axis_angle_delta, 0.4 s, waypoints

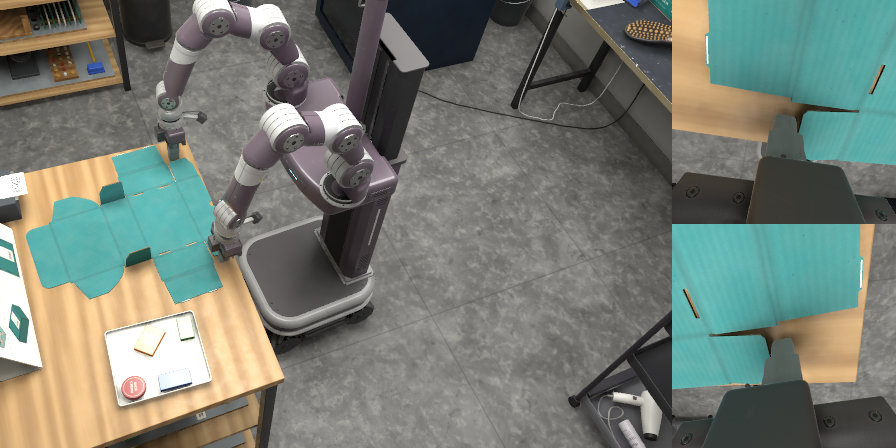R 406 -196 823, 3 9 -100, 1 -100 -9, 0. L 402 188 823, 4 -9 -100, 1 -100 9, 0. Base. Camera 768 1115 2400, -36 -47 -81, -88 45 13

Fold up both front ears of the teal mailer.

right position: 0.0 1.1 0.1; rotation: 1.00 -0.06 0.00 2.5
left position: 0.0 -1.1 0.2; rotation: -1.00 0.02 0.01 2.9; gripper: 0.0
base: 0.0 0.0 0.0
